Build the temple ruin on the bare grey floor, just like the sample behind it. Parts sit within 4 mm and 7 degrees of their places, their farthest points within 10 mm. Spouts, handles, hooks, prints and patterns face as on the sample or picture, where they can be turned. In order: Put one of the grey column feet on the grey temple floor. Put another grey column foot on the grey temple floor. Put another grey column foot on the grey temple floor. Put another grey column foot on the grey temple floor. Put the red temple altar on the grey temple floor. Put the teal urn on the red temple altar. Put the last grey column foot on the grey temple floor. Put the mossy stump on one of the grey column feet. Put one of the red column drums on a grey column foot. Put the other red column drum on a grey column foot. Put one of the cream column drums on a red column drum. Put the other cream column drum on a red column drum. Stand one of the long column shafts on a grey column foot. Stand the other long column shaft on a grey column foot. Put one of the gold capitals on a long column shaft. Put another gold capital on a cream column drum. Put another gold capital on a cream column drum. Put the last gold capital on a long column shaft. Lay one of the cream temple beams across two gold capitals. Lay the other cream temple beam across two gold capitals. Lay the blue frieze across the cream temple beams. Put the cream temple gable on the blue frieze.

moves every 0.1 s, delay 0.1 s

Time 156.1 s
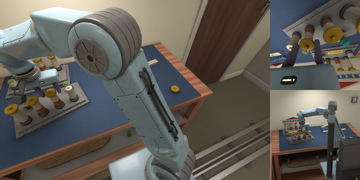C548 R414599330500600500408500462046e490530302

R503470501
R520476503
R538490507
R549500510
R550507510500500499505
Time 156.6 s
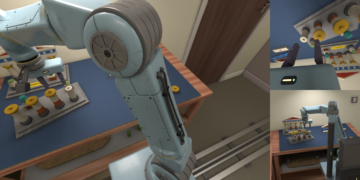C548 R425589332500600500407500462046e497526299

R551509510
R551509510
R552509510
R551509510
R550509511
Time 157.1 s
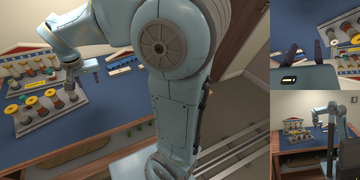C548 R456594338500600500408500462051e518519290

R551509511
R552509511
R551509510
R551509510500500500500
R551509510
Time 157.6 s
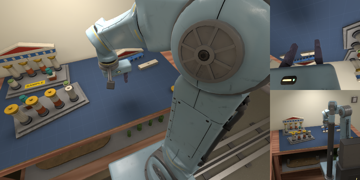C548 R481599343500600500408500462051e526517283

R550509510
R550509510
R551509510
R551509511
R550509511
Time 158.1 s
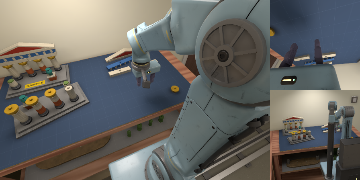C548 R509604349500600500408500462051e532517279

R551510511
R550511510
R549512510
R544513509
R537513508
